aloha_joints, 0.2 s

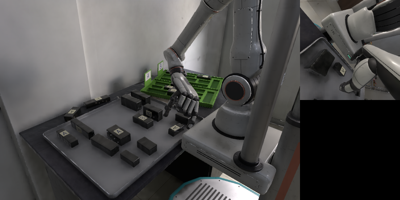R joints 3 3 140 -4 94 127, 268 100 74, 2 50 -87, -100 5 0, 75, tips 22 1 177, 21 132 178, 9 62 105, -14 57 94, -30 55 84. Torso joints 427. Camera -193 732 573, 62 -63 -46, -71 -70 0
[0.051, 0.059, 2.445, -0.074, 1.641, 2.222, 0.55, 0.022, 0.001, 0.177, 0.021, 0.132, 0.178, 0.009, 0.062, 0.105, -0.014, 0.057, 0.094, -0.030, 0.055, 0.084, 0.427]

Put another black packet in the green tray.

[0.049, 0.059, 2.445, -0.072, 1.639, 2.224, 0.54, 0.022, 0.002, 0.177, 0.022, 0.131, 0.178, 0.009, 0.062, 0.105, -0.015, 0.058, 0.093, -0.030, 0.055, 0.084, 0.427]
